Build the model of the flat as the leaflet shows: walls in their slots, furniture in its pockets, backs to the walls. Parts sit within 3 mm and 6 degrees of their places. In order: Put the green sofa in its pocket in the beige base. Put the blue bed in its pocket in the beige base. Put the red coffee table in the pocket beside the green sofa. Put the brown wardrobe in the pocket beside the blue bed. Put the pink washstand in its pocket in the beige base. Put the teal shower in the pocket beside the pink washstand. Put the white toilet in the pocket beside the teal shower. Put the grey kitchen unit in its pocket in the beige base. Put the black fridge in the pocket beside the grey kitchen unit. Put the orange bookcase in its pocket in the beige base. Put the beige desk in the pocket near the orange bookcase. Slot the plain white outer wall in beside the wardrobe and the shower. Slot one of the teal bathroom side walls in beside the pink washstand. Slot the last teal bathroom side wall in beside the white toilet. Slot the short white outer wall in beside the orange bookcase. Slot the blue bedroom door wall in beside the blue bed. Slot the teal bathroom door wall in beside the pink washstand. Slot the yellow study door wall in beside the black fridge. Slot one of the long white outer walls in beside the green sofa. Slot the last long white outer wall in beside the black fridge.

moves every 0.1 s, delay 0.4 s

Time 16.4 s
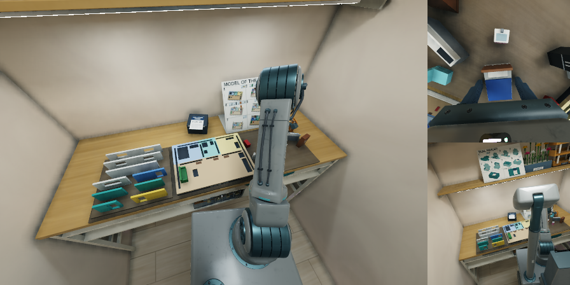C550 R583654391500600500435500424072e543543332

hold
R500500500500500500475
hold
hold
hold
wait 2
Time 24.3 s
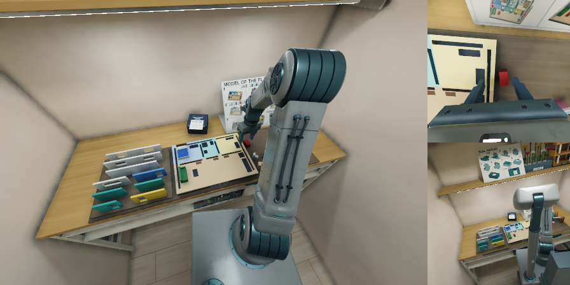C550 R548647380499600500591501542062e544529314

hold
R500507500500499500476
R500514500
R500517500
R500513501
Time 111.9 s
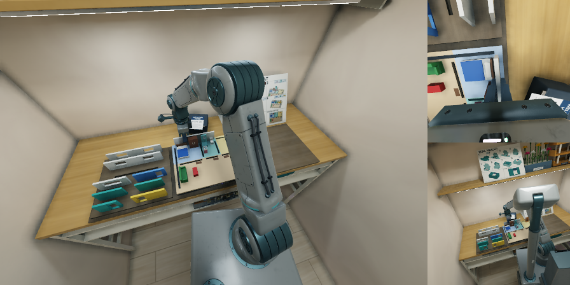C550 R463640375497600499474501596008e513536319

R500502500
hold
hold
R500500500
hold
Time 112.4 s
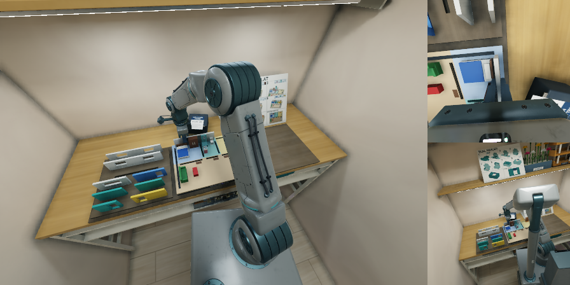C550 R463641375499600500474500596008e512536319

hold
hold
R500500500500500500516
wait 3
R500497500
R500487500
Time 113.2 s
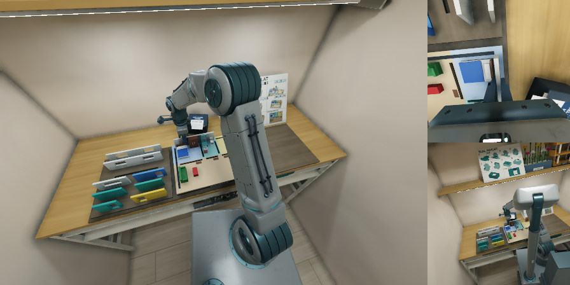C550 R463641375499600499473500596024e512536319

R498475498
R491461491
R481457481
R467468466
R457485456
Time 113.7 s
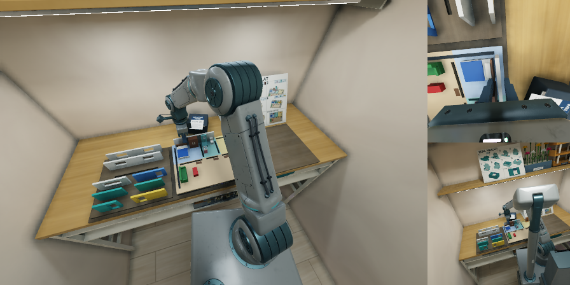C550 R462637375499600499474500596024e513535317

R452499451
R451505451
R452508451
R452508451
R452508451
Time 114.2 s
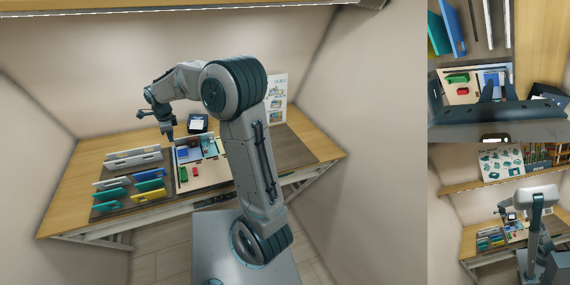C550 R446624358499600500473500596024e509530307

R451507451
R451507451
R452507451
R453509452
R456510455
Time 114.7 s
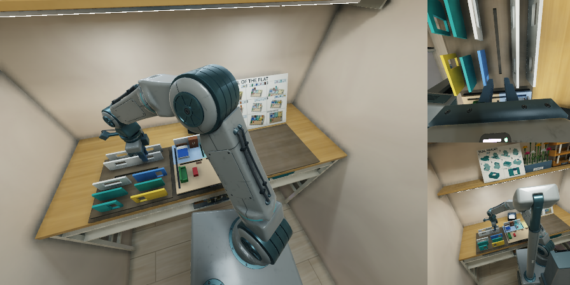C550 R422628333499600499474501596024e496533302

R462511461
R470511470501499501500
R481511481
R490510490500500501500
R497506496
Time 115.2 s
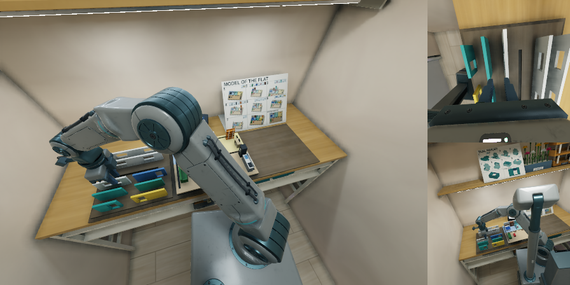C550 R398633308500600499474501596024e480541297

hold
hold
hold
hold
R500509500
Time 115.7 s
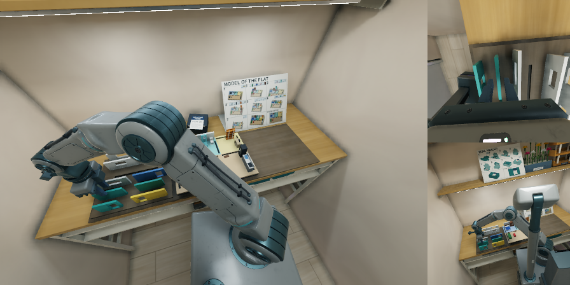C550 R394636304499600500473500596024e475545295

R500517500
R501520500
R501516500
R501508500
R500503500
hold
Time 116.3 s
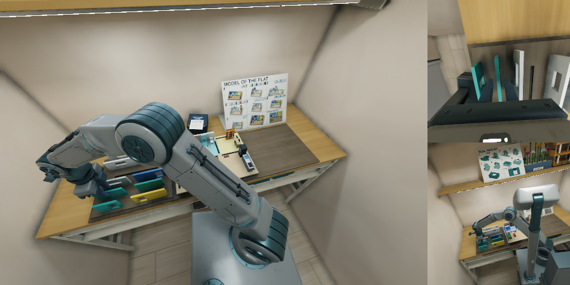C550 R394642304499600499473500596024e474546296

hold
R500500500500500500483
hold
hold
hold
hold
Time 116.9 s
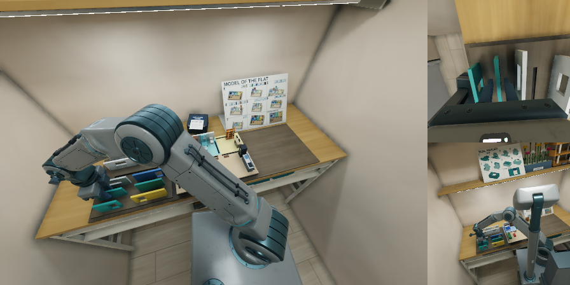C550 R394644304499600500473500596017e473547296

hold
R500494500
R501487500
R502475501
R506467504500501500500
R519461513500505500500
R535460523500511499500
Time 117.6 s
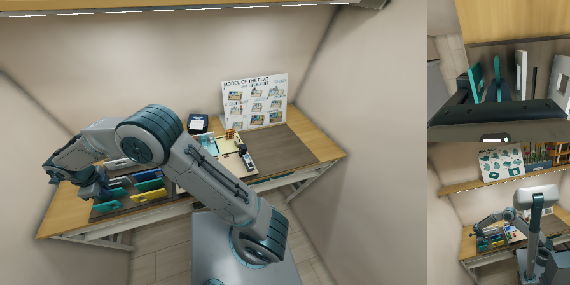C550 R394642304499600500473500596007e474546296

R548467532500520500500
R554476536500527500500
R556484537500531500500
R557486538500532499500
R557487538500532500500
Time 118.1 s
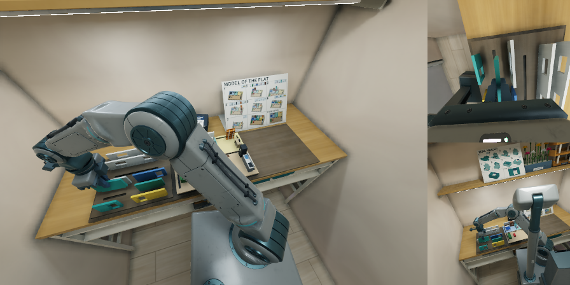C550 R403625310499600500483500599007e487535295

R557487538500532500500
R558487537500532500500
R557487537499532499500
R557488537499532499500
R557488538500532499500
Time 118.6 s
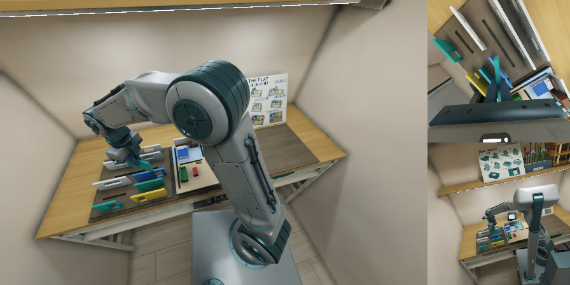C550 R434617331498600500542500591007e506525292

R557488538501532500500
R557490538501531500500
R557498537500526500500
R553510535500520500500
R539531526500511499500
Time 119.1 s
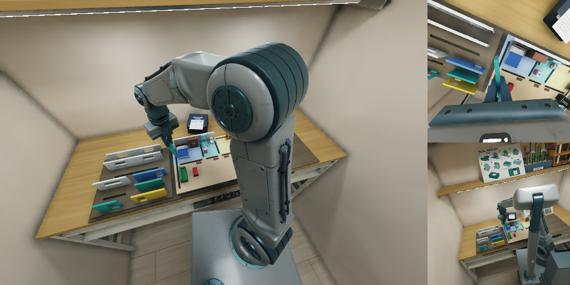C550 R460611349499600500581501559007e518521289

R522549515500504499500
R508554505
R503547501e486509517
R501533499
R499521499
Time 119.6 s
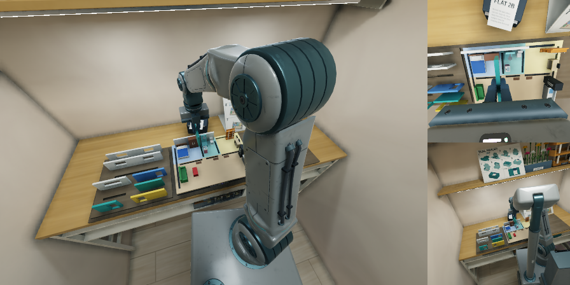C550 R484618365499600501596501527007e521522295

R499510500
hold
hold
hold
hold
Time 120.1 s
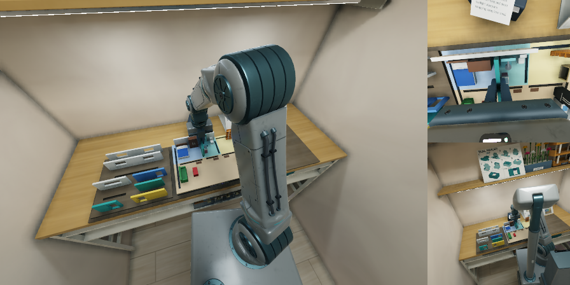C550 R486636366499600501596500527007e516525301

R500500500
R500501501
R500503502
R500504502
R500505500
R500505500
R500505500
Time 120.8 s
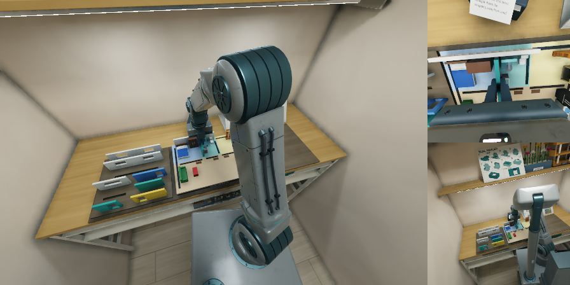C550 R485637366499600501596500527007e516526302

R500505500
R500505499
R500505500
R500504500
hold
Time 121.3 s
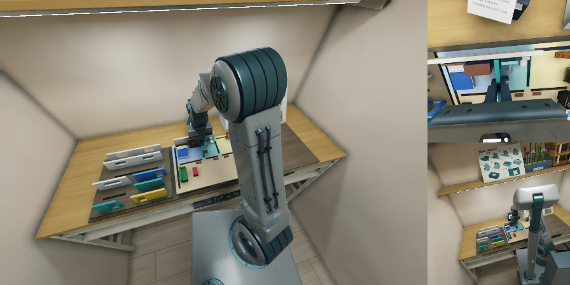C550 R485639366499600501596500527007e515526303

hold
R500500500
hold
hold
hold
R500500500500500500507
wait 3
R500496500
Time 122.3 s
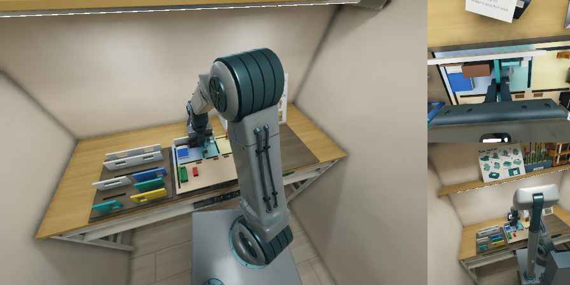C550 R485641366499600501596500527011e515527304

R500486500
R499472498
R495456494
R485453486500494500500
R471466473500481500500
R460486462500469500500
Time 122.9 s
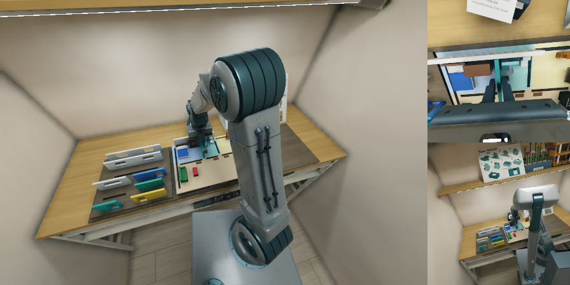C550 R485637366499600501596500527014e516525301

R456500458500462500500
R456507459499459500500
R457511460499458500500
R457512460500457500500
R457512459500457500500
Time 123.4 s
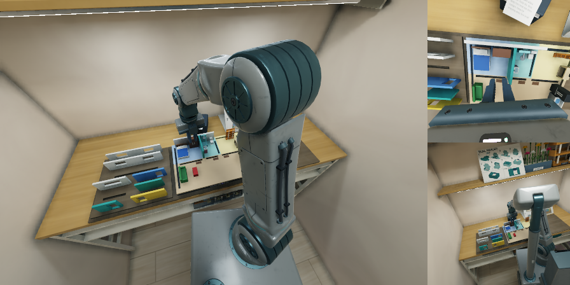C550 R471622352499600501580500560014e519521291

R457512459500458500500
R458513460500458500500
R460514461499462500500
R464514466499471500500
R472515473500482500500
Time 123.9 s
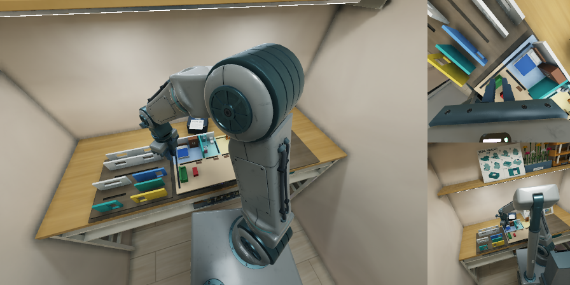C550 R451627333499600500525500597014e512523290

R482514483500491501500
R491511491
R497505497
hold
hold
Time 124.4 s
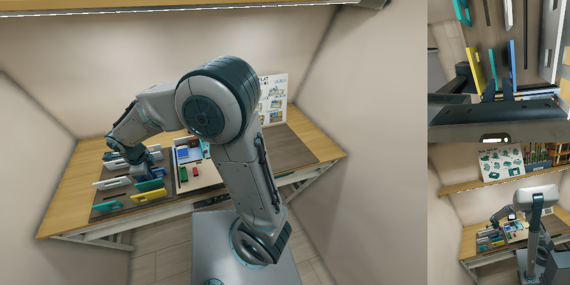C550 R433635316500600500473500596014e502527293

hold
R500510500500501500510
R500519500
R500522500
R500517500
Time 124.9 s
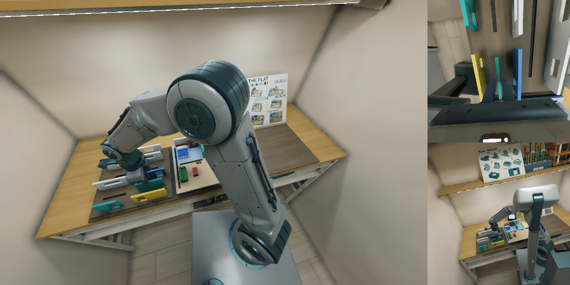C550 R432636315499600500473500596014e501527293

R501510500
hold
hold
hold
R500499500500500500482
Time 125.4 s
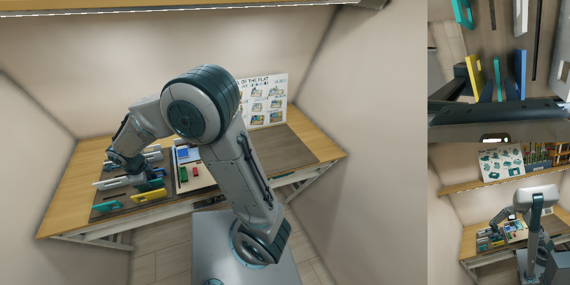C550 R432645315499600500473500596024e497530295

hold
hold
hold
hold
hold
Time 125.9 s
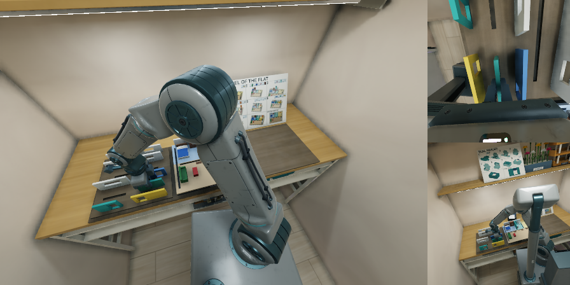C550 R432645315499600500474500596007e498530295

R500494500
R501487500
R502475501
R505466504500501500500
R517460514500506500500
R533461525500514500500
R547470535500525500500
R553480539500533500500
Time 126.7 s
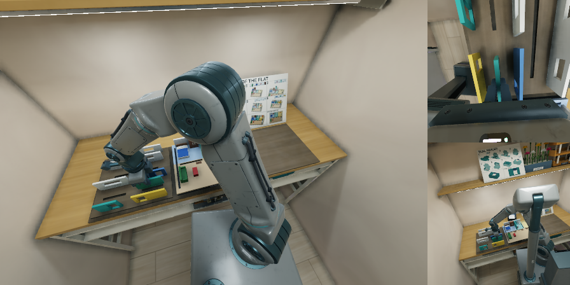C550 R433636315499600500474500597007e502527293

R554488541499537499500
R555491542499539499500
R556493542500539499500
R556493542501539500500
R556493542500539500500
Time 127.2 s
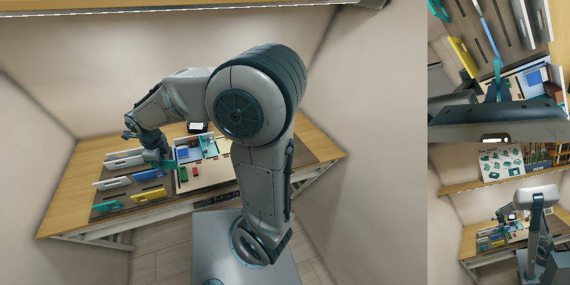C550 R455622332499600500518500598007e517521287

R556494542500538500500
R555496542500538499500
R554500541500536499500
R551512539500528500500
R544526533501519500500
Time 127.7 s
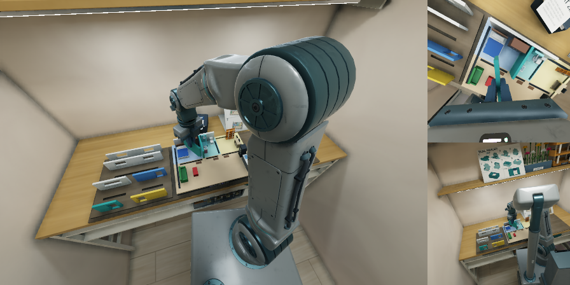C550 R485619356499600500580501560007e525519288

R528536521501509499500e493509525
R511540508
R501533501
R500522499500500500500
R500510500
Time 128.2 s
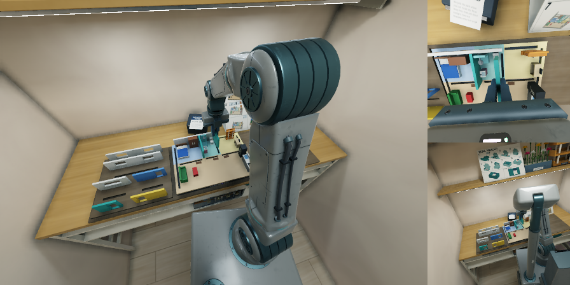C550 R505627371499600500596501527007e525523298

hold
hold
hold
hold
R500500500
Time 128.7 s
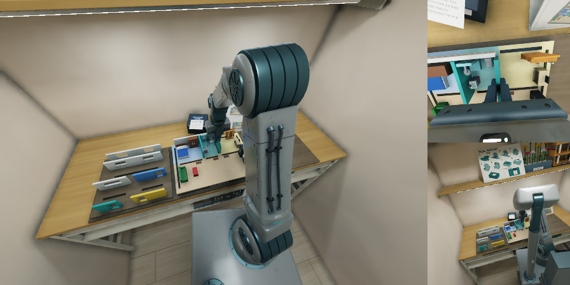C550 R506637372499600500596500527007e523525304

R500501501
R500503502
R500504501
R500505500
R500505500
R500505500
R500505500
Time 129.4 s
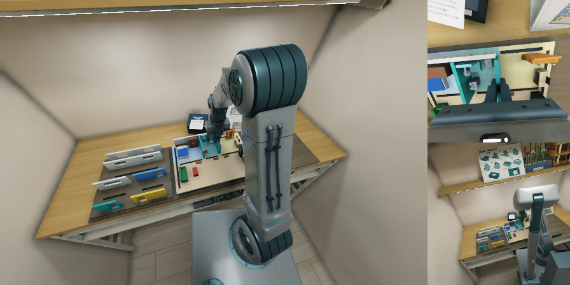C550 R506638372500600500596500527007e522525305

R500505499
R500506500
R500505500
hold
hold
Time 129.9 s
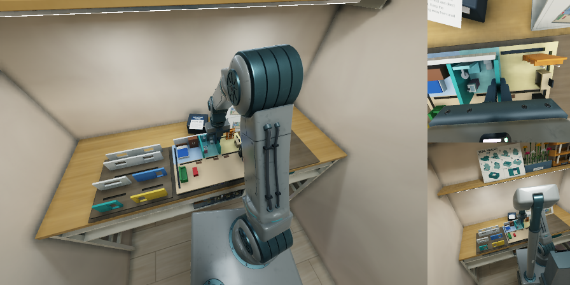C550 R506641372499600500596500527007e522526306

R500500500
hold
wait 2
R500500500500500500517
hold
hold
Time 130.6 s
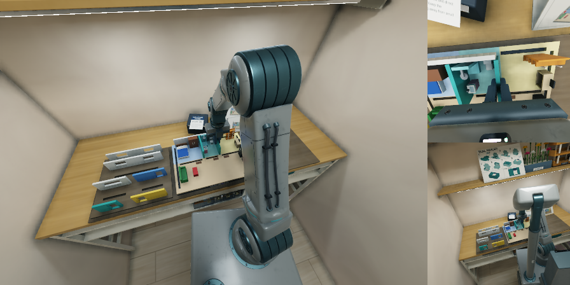C550 R506641372499600500596500527007e522526306

hold
R500496500
R500486500
R497472499
R489457495500499501500
R475454488500496501500
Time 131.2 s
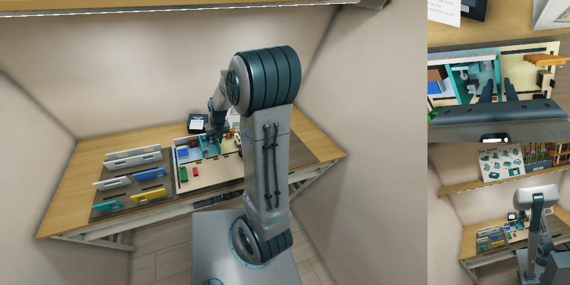C550 R506641372499600500596500527024e522526306

R456466479500490500500
R442484473500483499500
R435498470500476500500
R435504470500473500500
R435507470500471500500
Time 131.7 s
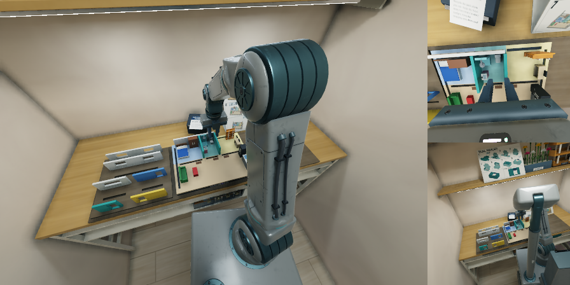C550 R496623368499600501595501533024e523522295

R435507470500471500500
R435507470500471500500
R436506469499471500500
R435507470499471501500
R435507470500472501500
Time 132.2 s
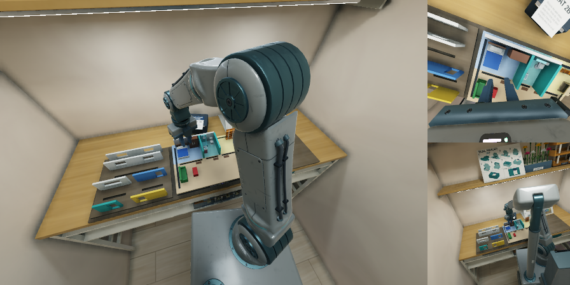C550 R461625350500600501566500575024e515523294

R436507470500472501500
R435506469500471500500
R435507470500471500500
R435507470500472501500
R437508470500474501500
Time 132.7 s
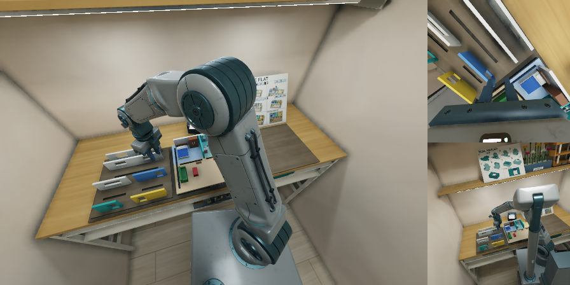C550 R431628336499600500527501596024e500530299

R441509472500478501500
R448510475500485500500
R460511481500492500500
R475511488
R487510494
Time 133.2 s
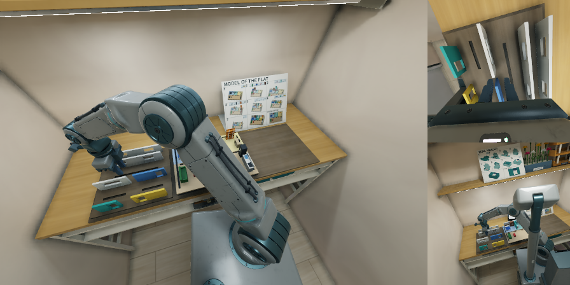C550 R399631321499600499480501598024e480544302

R495505498
hold
hold
hold
hold
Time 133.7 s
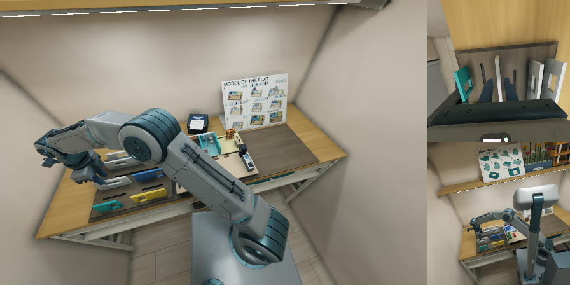C550 R387636315500600499473501596024e470553300

R501509501
R501518501
R501526500
R500526500
R500522499
R500515500
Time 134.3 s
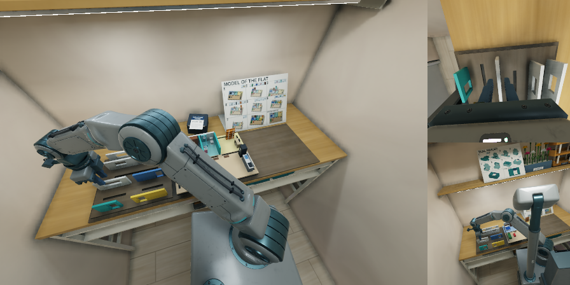C550 R387638315499600499473501596024e469554301

R500507500
hold
hold
hold
R501500500500500501482
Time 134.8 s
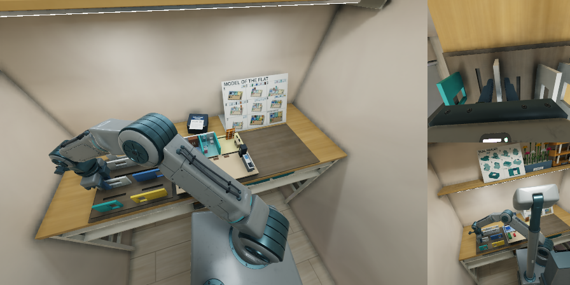C550 R387649315499600499473501596024e467557302

hold
hold
hold
hold
hold
R500494500
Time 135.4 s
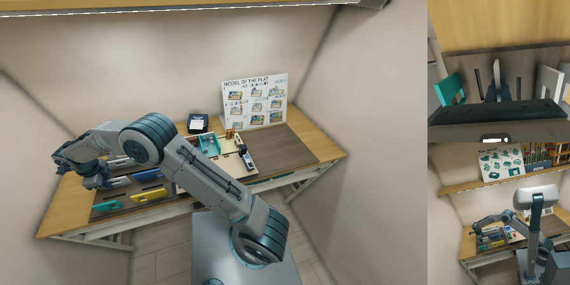C550 R387649315499600499474500596007e468557302

R500486500
R500471500
R502459501
R514450509
R530451518
R546461527e539465501
R555473531500500499500
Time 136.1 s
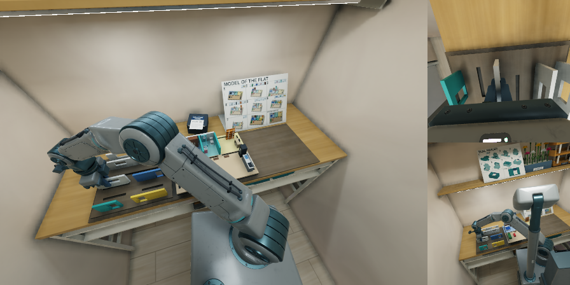C550 R387642315499600499473501596008e470553301

R560483534
R561488535
R562490536
R561490535
R561490535
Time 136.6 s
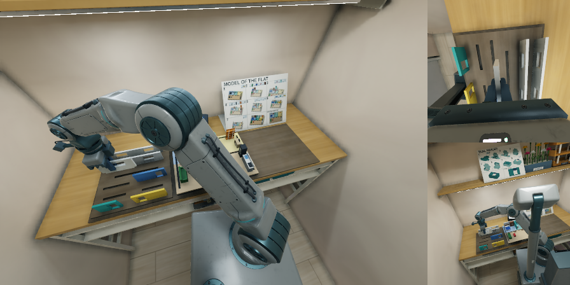C550 R406622326499600500473500596008e489537302

R560490535
R561490535
R561490535
R561490535
R561490535
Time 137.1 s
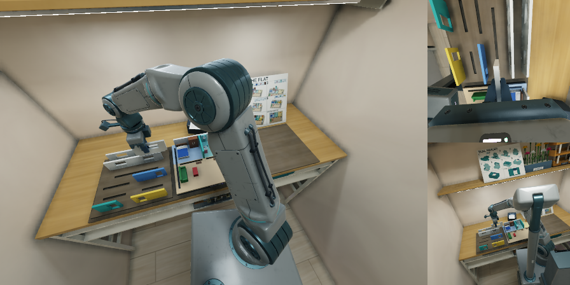C550 R439617346499600500473500596008e509527301

R561491535
R560490535
R560490536
R561491536
R561493535
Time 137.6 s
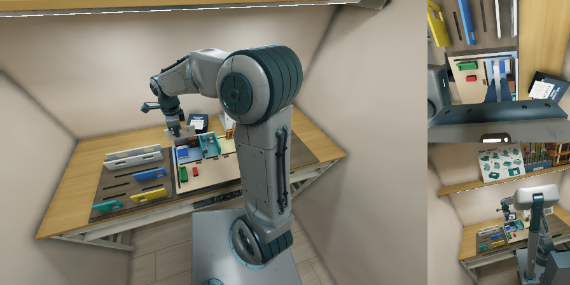C550 R467612362499600500473500596008e522523299

R560498534
R556512532
R548528528
R530548517
R512559507
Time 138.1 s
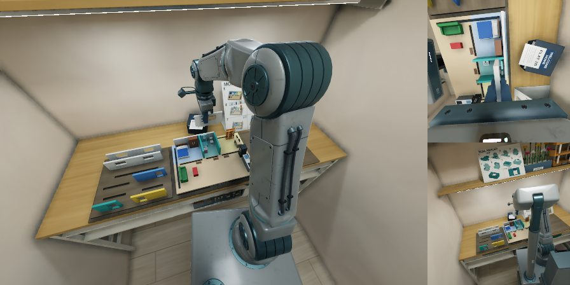C550 R498608380499600500473500596008e530524303

R501559500
R499549499
R500534499
R500522499
R499510500501500500500
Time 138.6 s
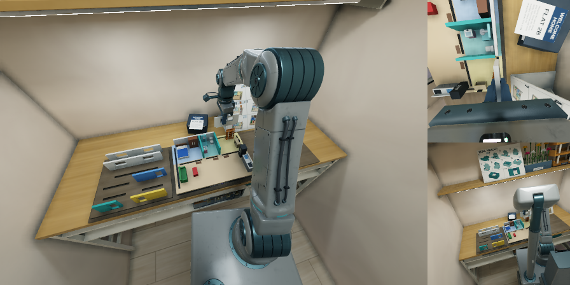C550 R514631390499600500473500596008e533530316

hold
hold
hold
hold
hold
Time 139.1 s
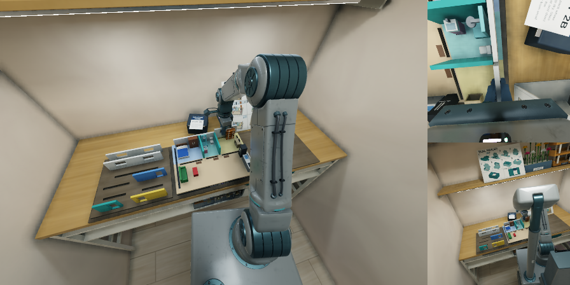C550 R514642390499600500473499596008e533533320

R500502499
R500504499499500500500e496502502
R500505499
R500505500
R500506500
R501506500
R500506500
